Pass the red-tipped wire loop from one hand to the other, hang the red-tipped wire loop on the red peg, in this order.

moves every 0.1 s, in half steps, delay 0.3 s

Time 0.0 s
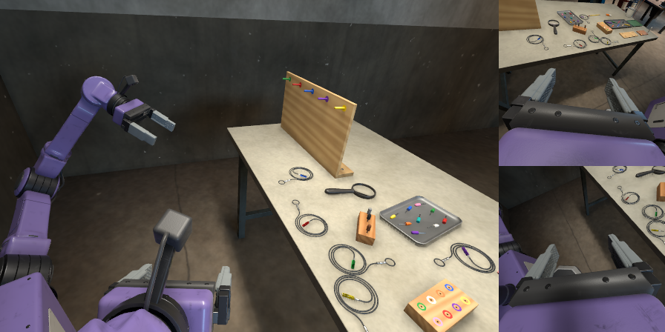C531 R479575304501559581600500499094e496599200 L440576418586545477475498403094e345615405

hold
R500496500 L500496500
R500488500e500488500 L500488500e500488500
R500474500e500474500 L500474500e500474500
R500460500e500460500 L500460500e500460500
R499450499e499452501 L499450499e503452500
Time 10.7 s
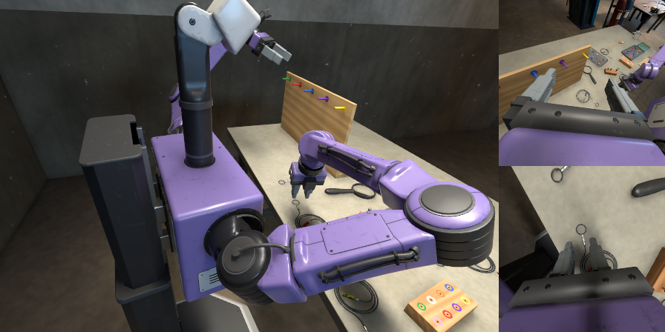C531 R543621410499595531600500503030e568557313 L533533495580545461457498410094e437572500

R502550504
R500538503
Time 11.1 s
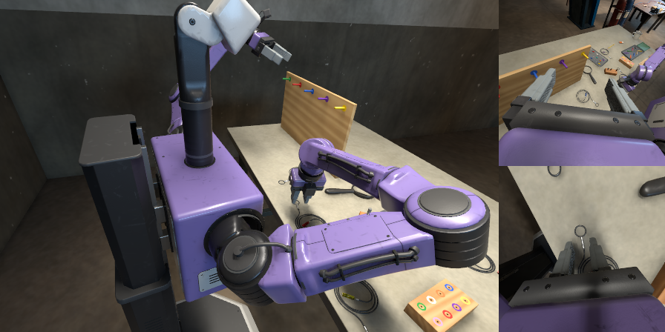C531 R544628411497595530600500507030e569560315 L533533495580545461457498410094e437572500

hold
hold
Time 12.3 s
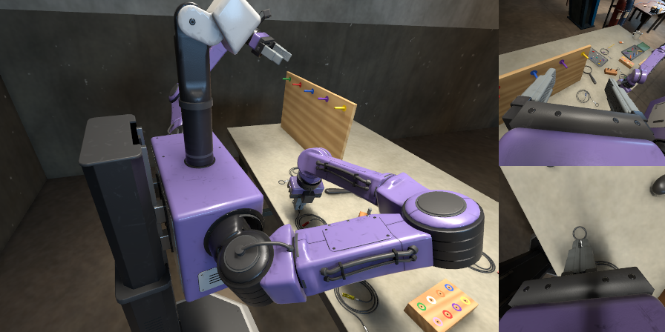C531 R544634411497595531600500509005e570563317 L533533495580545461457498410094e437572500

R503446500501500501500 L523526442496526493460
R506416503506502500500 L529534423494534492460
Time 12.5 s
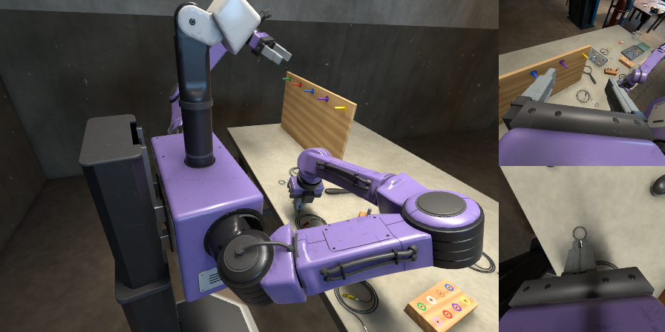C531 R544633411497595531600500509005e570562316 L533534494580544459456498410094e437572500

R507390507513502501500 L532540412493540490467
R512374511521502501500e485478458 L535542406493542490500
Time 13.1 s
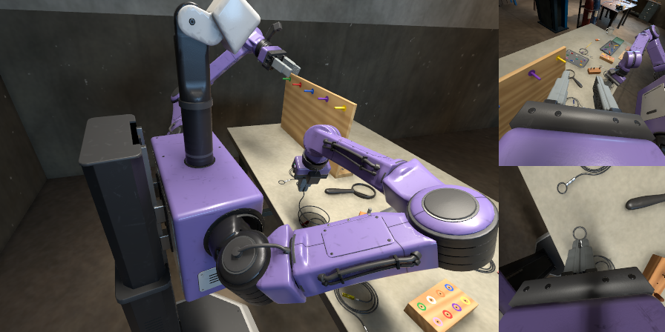C531 R546609413497591540600500507005e567557308 L541543474566537434430498429046e440574501

R533372523534504502500 L532544409491544489500
R534382522533502501500 L532544412493544490500
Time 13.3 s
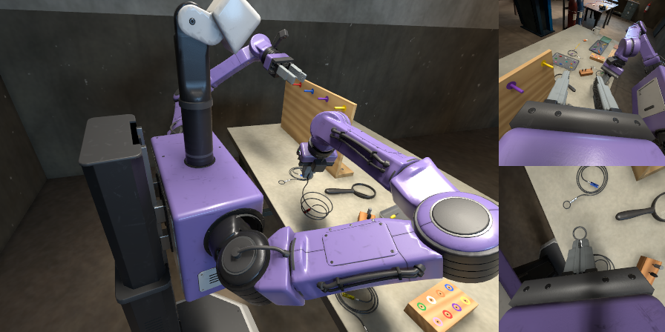C531 R547597415497586551600500507005e566556304 L544547465557533424420499440046e443574501

R533398520530502501500 L532542412493542490500
R526426516523502502500 L527538420491538492500
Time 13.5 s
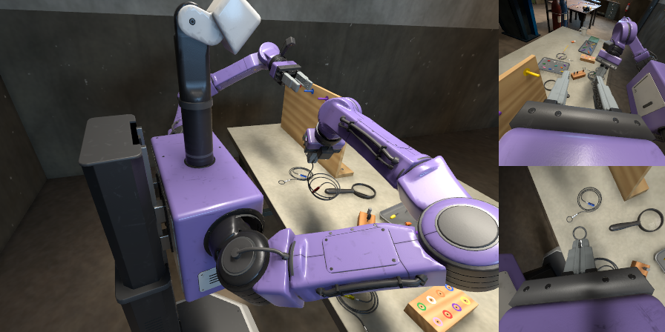C531 R549588416497582558600500505005e565556303 L546550458549530418414500449046e446573501

R517452511516502501500 L523532430493532493500
R509476505 L516524452494524494500
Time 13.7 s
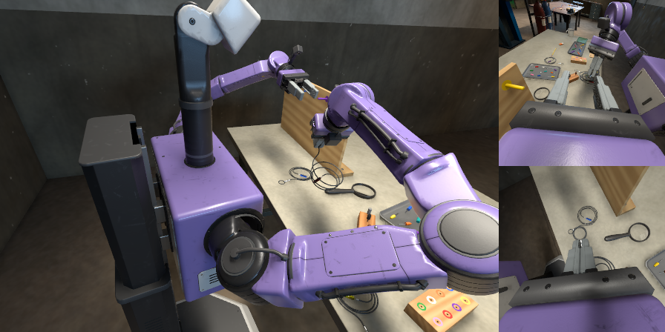C531 R553574419497573568600500504005e565555301 L550555447534525410406502465046e455572501

L509514470498514496500
L504506484499508499500
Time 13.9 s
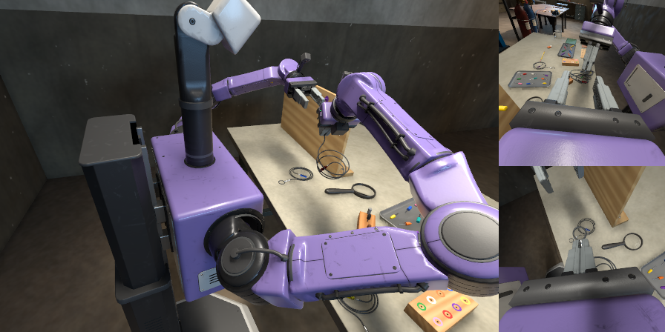C531 R556567420497569573600500504005e564555300 L553559440524522405403504477046e462572501

L500502494
hold
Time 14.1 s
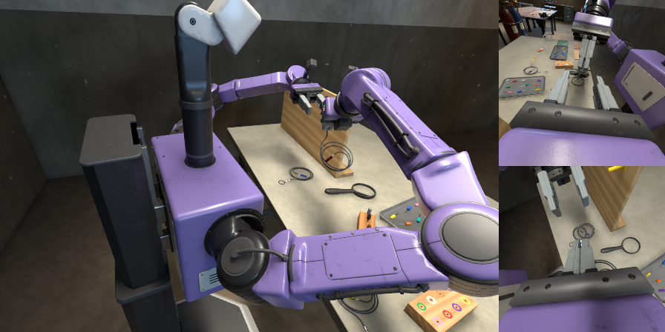C531 R557565420497567574600500504005e564555300 L554561436517520404401506484046e465572500

hold
hold
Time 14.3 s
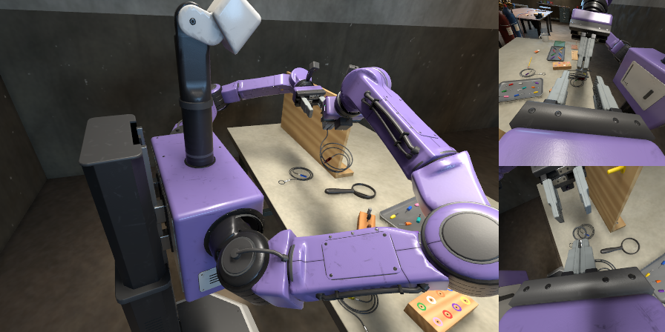C531 R557565421497567574600500504005e564555300 L555561434515520403401506486046e467572500

hold
hold
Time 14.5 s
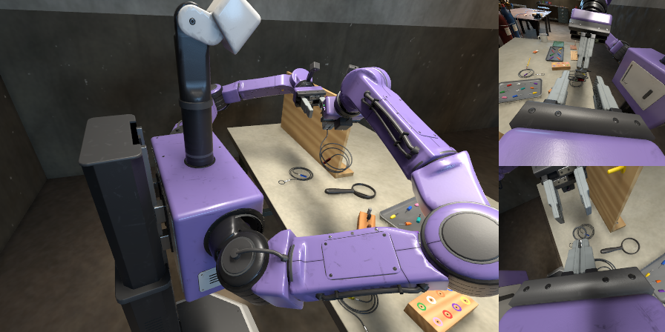C531 R557565421497567574600500503005e564555300 L555562434514520403401506486046e466572500

hold
hold
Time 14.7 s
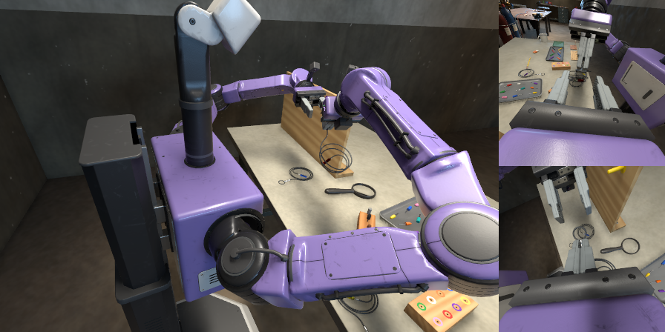C531 R557565421497567574600500503005e564555300 L555562434515520403401506486046e466572500

hold
hold
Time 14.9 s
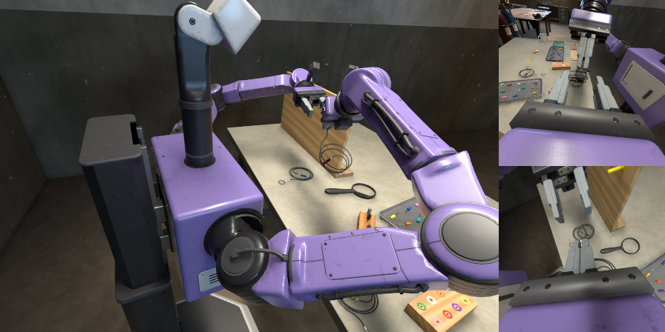C531 R557565421497567574600500503005e564555300 L555562434515520403401506486046e466572500

L501500499
L503502491
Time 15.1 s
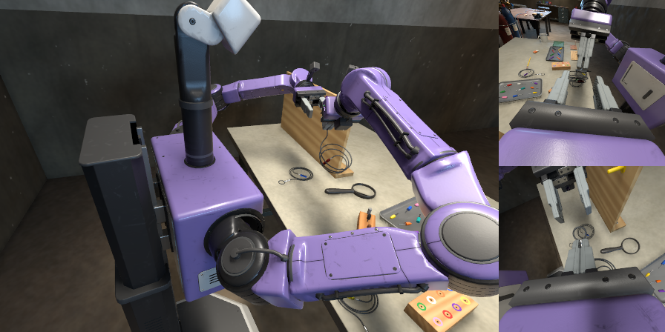C531 R557565421497567574600500503005e564555300 L555561434515520403401506486046e466572500

L505504483
L506506470
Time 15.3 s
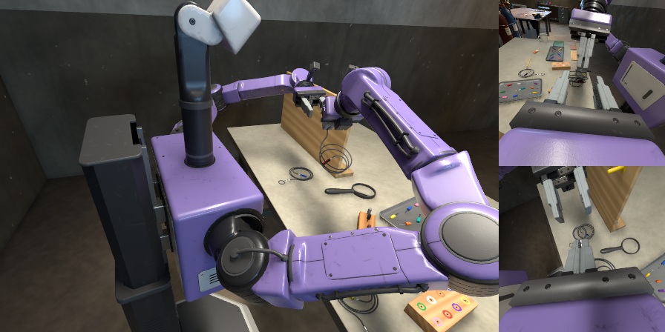C531 R557565421497567574600500503005e564555300 L555561434515520403401506486046e466572500

L508508460499502499500
L508508460
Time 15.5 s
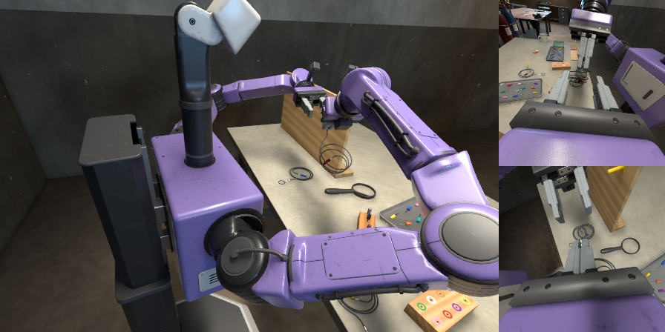C531 R557565421497567574600500503005e564555300 L555562434515520403401506486046e467572500

L506506467e513508498
L504504479e511512500
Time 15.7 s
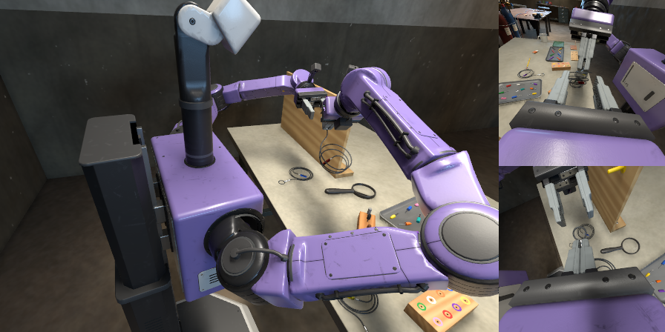C531 R557565421497567574600500503005e564555300 L556562432515520403401506486046e467572500

L501504487e507514501
hold
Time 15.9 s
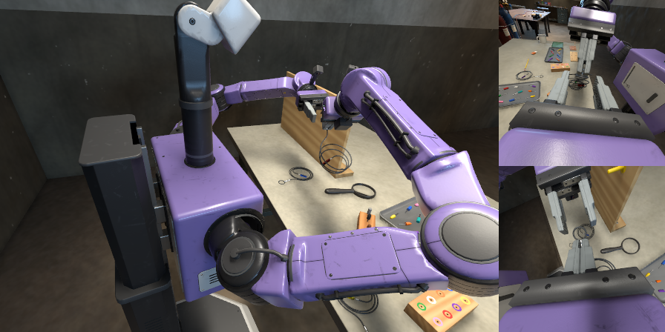C531 R557565420497567574600500503005e564555300 L556563427514519403401506487046e469572499

hold
hold
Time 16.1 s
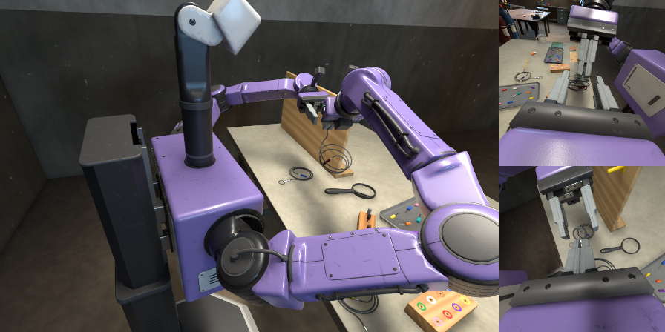C531 R557565420497567574600500503005e564555300 L557563425514519403401506487046e471574499

L500500500500500500460
L500500500500500500460
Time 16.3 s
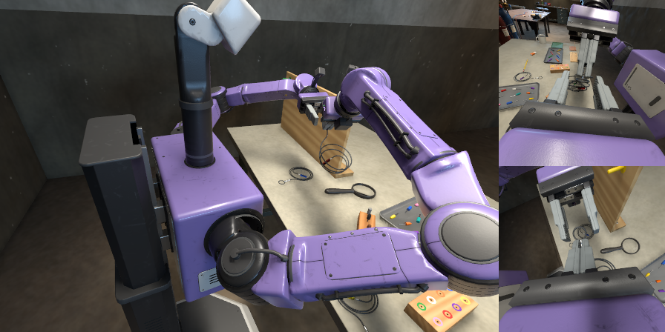C531 R557565421497567574600500503005e564555300 L557564424514519403401506487046e471574499

L500500500500500500463
hold
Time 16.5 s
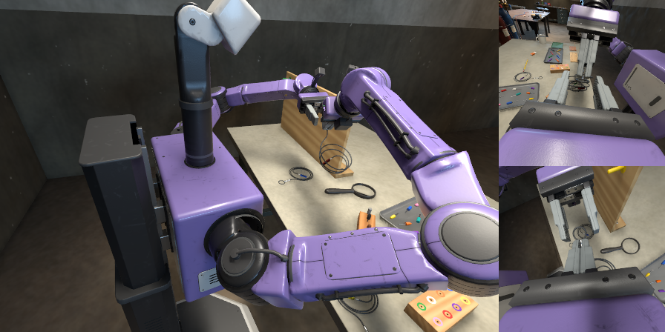C531 R557565421497567574600500503005e564555300 L557564424514519403401506487046e471574499

hold
hold
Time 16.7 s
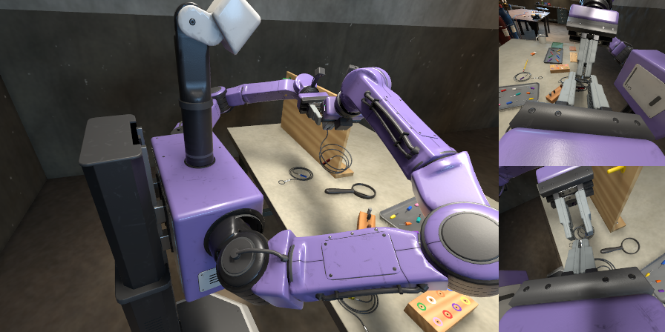C531 R557565421498567574600500503005e564555300 L557564424514519403401506487025e471574499

R499500499500500500513
hold
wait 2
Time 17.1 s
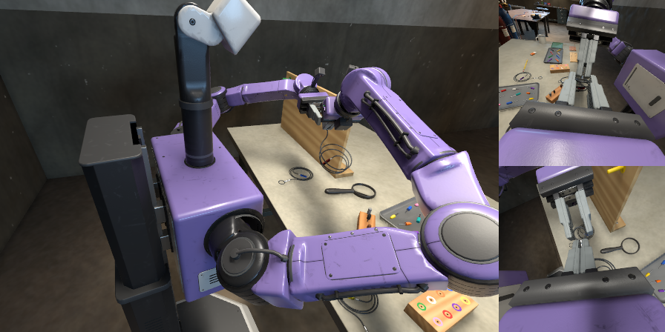C531 R557565421498567574600500503005e564555300 L557564424514519403401506487025e471574499

R501496496
R501488487
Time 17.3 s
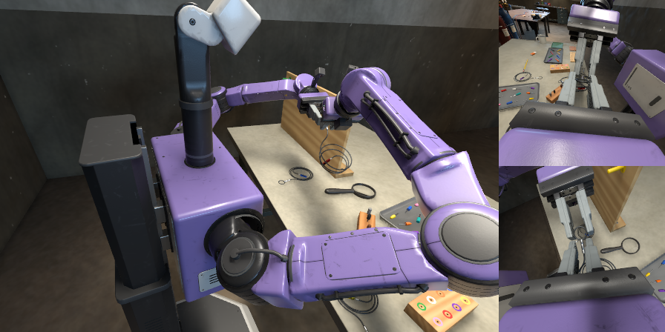C531 R556565420498567574600500503018e564555300 L557564425514519403401506487025e471574499

R506476464497500500528 L499498507501496501500
R513466437493502502500 L498498520503492506500
R526466415484508502500e483498457 L495500545507484510500
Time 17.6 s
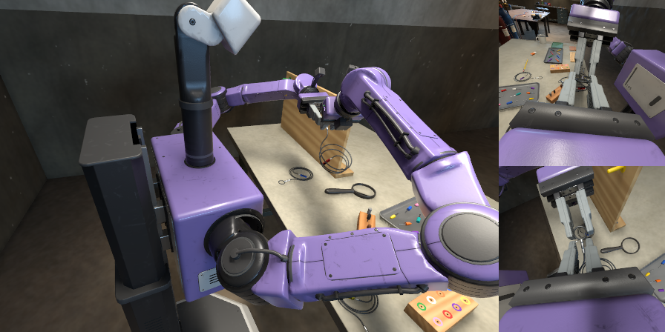C531 R557564420498567574600500503018e564555300 L557564425514519403401506487025e471574499

R540480400473514502500 L492502575510474515500
R553496393462516502500 L490502603516464521500
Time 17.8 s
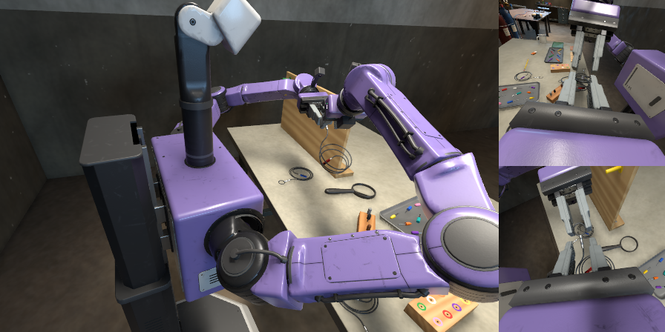C531 R558562414498568573600500503046e563555296 L557564426516520403401505485025e469574500

R560506391456518502500 L489504622518458525500
R560508394459518502500 L489504630520456528500
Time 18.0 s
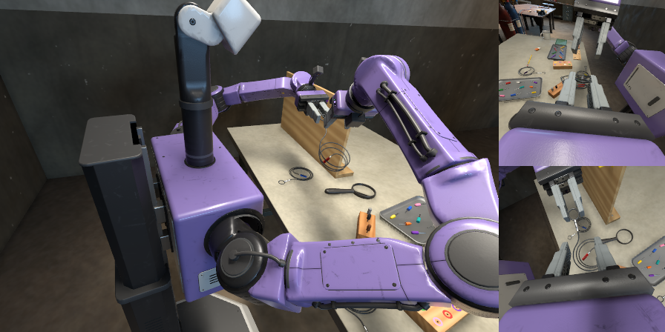C531 R560559408499571570600501500046e562555294 L556564430520523405402502480025e468574500

R556508401462516502500 L489504633520454528500
R545506418469514501500 L487504635522452529500
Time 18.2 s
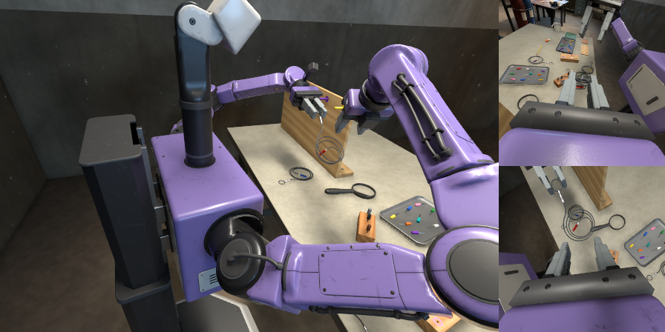C531 R567560395503582558600501493046e559553289 L555564444532531411407495464025e458573501

R531504444477510500500 L486504636522450529500
R518504467486506500500 L486504636523450531500
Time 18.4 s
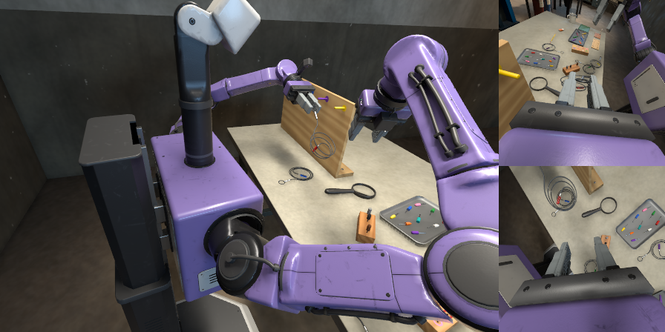C531 R572560385505588548599501487046e557552287 L554565456542540418414489451025e453573502

R508502486 L486504636523450531500
L487504632523450531500
